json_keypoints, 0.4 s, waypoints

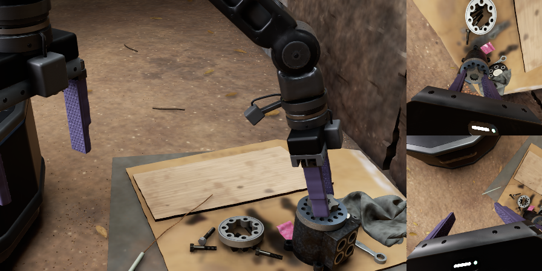R 461 20 299, 0 0 -100, 0 100 0, 110. L 696 367 119, 27 6 -96, -19 98 1, 44. Camera 855 -278 601, -45 74 -50, 85 52 1
{"right": {"points": [461.4, 20.2, 418.8, 461.2, -45.0, 298.9, 461.2, 85.0, 298.6]}, "left": {"points": [663.9, 360.0, 234.0, 690.3, 398.4, 119.0, 702.6, 335.8, 118.6]}}

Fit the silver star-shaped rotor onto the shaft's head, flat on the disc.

{"right": {"points": [461.2, 20.0, 419.0, 461.1, -45.1, 299.0, 461.1, 84.9, 298.9]}, "left": {"points": [662.0, 360.9, 228.4, 691.0, 394.7, 113.7, 701.7, 341.2, 113.6]}}
